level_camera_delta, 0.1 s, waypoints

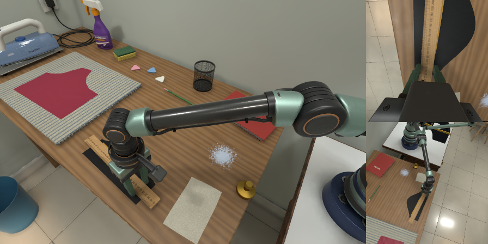R -107 488 226, -1 100 0, 66 1 75, 33. Camera 1304, 1 73 68, 100 -2 0

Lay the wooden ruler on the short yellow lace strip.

R499502500500500500490
